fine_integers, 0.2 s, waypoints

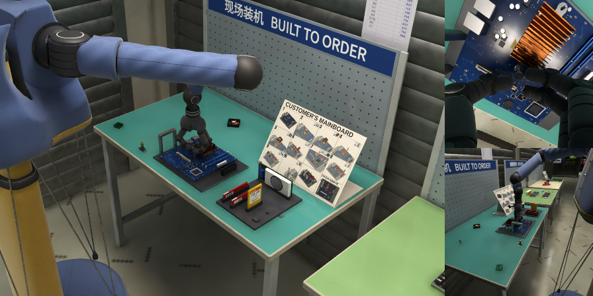R 566 -287 56, 1 1 -100, 42 -91 -1, 15, tips 0 -19 159, 15 18 160, -15 17 160. Base. Camera -777 -1670 1309, 62 56 -54, 67 -74 1
56559,-28698,5588,-30582,-6752,-161,1474,0,-1936,15859,1517,1842,16049,-1517,1735,15984,0,0,0

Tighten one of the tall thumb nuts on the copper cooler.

56671,-28911,5660,-29240,-11151,-116,1431,0,-1959,15860,1517,1813,16033,-1517,1692,15983,-16,5,1
